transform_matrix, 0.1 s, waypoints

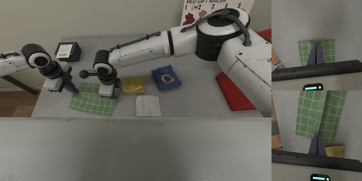R 379 123 43, 1 9 -100, 100 -9 0, 2. L 404 326 43, 1 0 -100, 100 -10 1, 2. Base. Head 0 62. Camera 134 0 565, 47 0 -88, 0 -100 0
right matrix: 0.090 0.996 0.012 0.379 0.992 -0.091 0.089 0.123 0.090 0.004 -0.996 0.043; gripper: 0.002
left matrix: 0.097 0.995 0.006 0.404 0.995 -0.097 0.000 0.326 0.000 0.006 -1.000 0.043; gripper: 0.002
base: 0.000 0.000 0.000
head: 0.002 1.082

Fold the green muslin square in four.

right matrix: 0.087 0.996 0.014 0.380 0.992 -0.088 0.091 0.122 0.091 0.006 -0.996 0.053; gripper: 0.000
left matrix: 0.102 0.995 0.001 0.404 0.995 -0.102 0.002 0.325 0.002 0.000 -1.000 0.053; gripper: 0.000
head: -0.011 1.066
